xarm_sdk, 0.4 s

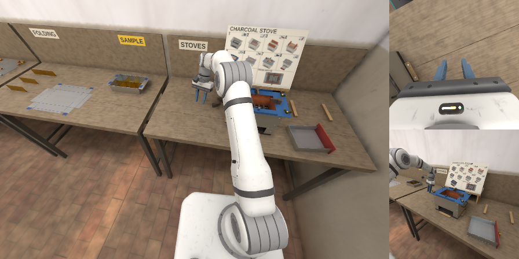R 675 193 95, -28 11 -95, 38 92 -1, 36. Base. Camera -1 158 674, 62 6 -78, 10 -100 0
arm.set_servo_cartesian([675.3, 193.2, 95.5, -179.7, -17.7, 157.5])
arm.set_gripper_position(275)
base.move(0.0, 0.0, 0.0)

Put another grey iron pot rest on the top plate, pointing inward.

arm.set_servo_cartesian([711.9, 143.4, 80.6, -179.5, -6.3, 121.5])
base.move(-0.2, 0.0, 0.0)
